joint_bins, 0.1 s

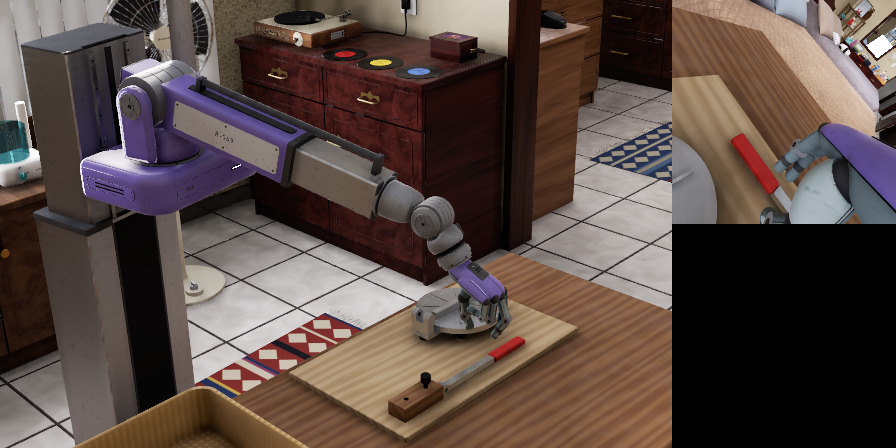R joints -6 76 165 -4 -41 -1, 777 81 72, -2 -7 -100, 99 13 -3, 38, tips 15 21 122, 24 75 123, 6 74 123, -9 32 79, -18 32 71. Torso joints 711. Base. Camera 1596 -1401 1054, -56 72 -41, 80 60 -4

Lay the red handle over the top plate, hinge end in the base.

129 127 132 119 129 146 104 128 128 128 128 128 128 128 128 128 128 128 128 128 128 128 128 128 128 128
